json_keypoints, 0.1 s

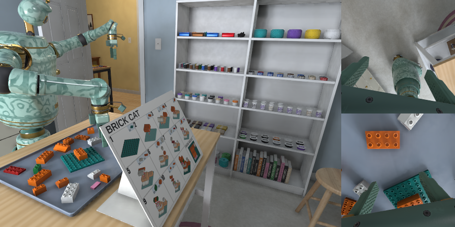R 460 -467 62, -1 0 -100, 24 -97 0, 80. L 479 352 323, -1 0 -100, 23 -97 -1, 110. Base. Camera 568 -1284 462, 20 92 -34, 98 -20 2
{"right": {"points": [461.2, -467.2, 182.2, 448.4, -418.6, 62.4, 472.2, -515.5, 62.1]}, "left": {"points": [480.1, 351.6, 442.7, 494.0, 288.8, 322.4, 464.3, 415.4, 323.1]}, "base": [0.0, 0.0, 0.000]}

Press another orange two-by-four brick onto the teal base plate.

{"right": {"points": [508.2, -448.2, 177.2, 503.0, -396.5, 57.2, 513.5, -500.0, 57.2]}, "left": {"points": [479.5, 352.1, 442.7, 493.4, 289.1, 322.4, 463.8, 415.7, 323.0]}, "base": [-0.1, 0.0, 0.000]}
